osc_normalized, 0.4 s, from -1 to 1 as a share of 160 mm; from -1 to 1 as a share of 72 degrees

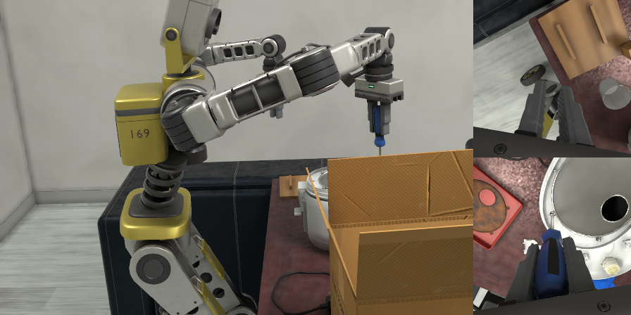R 495 -80 322, 2 -2 -100, -56 83 -2, 24. L 290 391 243, -1 0 -100, 69 -73 0, 15. Base. Camera 128 -1618 817, 1 94 -33, 100 -4 -7

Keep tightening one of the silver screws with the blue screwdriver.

[0.016, 0.008, -0.001, -0.001, -0.005, -0.648, 1.00, 0.000, 0.000, 0.000, 0.000, 0.000, 0.000, 0.74, 0.000, 0.000, 0.000]
